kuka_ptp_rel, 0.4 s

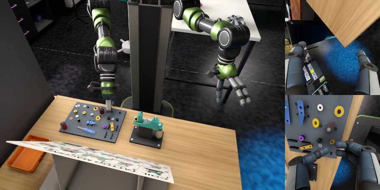R joints -24 -10 93 -11 -40 -164, 450 -77 888, 7 1 -100, -97 -23 -7, 12, tips 0 -15 130, 12 14 131, -12 14 130. L joints 29 -16 118 0 -97 0, 413 403 1009, 61 33 -72, -63 -34 -70, 126, tips 0 75 145, 12 -74 147, -12 -74 147. Torso joints 816. Base. Camera 952 165 1533, -68 -13 -72, -20 98 1

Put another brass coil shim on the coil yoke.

R: PTP_REL {A1 -0.15, A2 0.12, A3 -0.17, A4 -0.24, A5 -0.07, A6 0.15}
R: GRIP(12.5)
